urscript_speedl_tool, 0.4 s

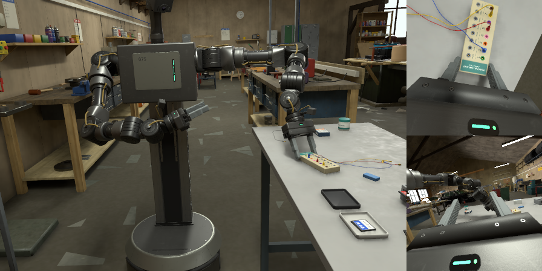R -8 222 1175, 91 -37 17, 17 -1 -98, 70. L 356 399 1114, 17 83 -53, -95 -1 -31, 60. Camera 420, -1 27 96, 100 4 0

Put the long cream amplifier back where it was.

speedl(in_tool([0.000, 0.000, 0.000, 0.00, 0.00, 0.00]), a=5) # right
rq_move(93) # right
speedl(in_tool([-0.005, 0.000, 0.006, 0.00, 0.02, 0.00]), a=5) # left
rq_move(151) # left
